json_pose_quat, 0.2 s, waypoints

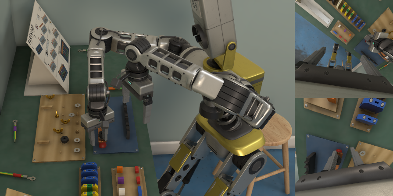R 440 -138 64, -1 1 -100, 100 6 -1, 42. L 401 47 311, 0 0 -100, 0 -100 0, 110. Base. Camera 1000 985 1152, -46 -67 -58, -84 54 4
{"right": {"position": [0.440, -0.138, 0.064], "rotation": [0.007, -0.685, -0.729, 0.001], "gripper": 0.042}, "left": {"position": [0.401, 0.047, 0.311], "rotation": [0.000, 1.000, 0.001, 0.000], "gripper": 0.110}, "base": [0.000, 0.000, 0.000]}

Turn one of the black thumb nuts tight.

{"right": {"position": [0.452, -0.148, 0.064], "rotation": [0.003, -0.683, -0.730, -0.001], "gripper": 0.041}, "left": {"position": [0.401, 0.046, 0.311]}, "base": [0.000, 0.000, -0.001]}
